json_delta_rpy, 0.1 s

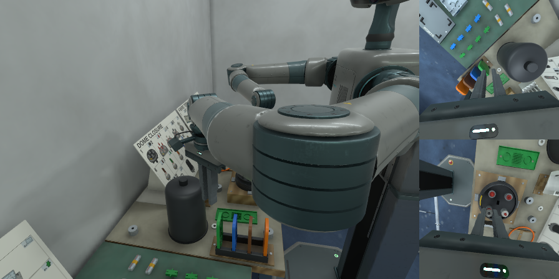R 366 -27 132, 0 0 -100, 100 3 0, 19. L 501 299 192, 0 -1 -100, 83 -56 0, 16. Base. Camera 373 785 601, 22 -88 -41, -97 -22 -4

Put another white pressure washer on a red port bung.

{"right": {"position": {"x": -0.1, "y": -2.3, "z": -0.8}, "grip": 0.07}}
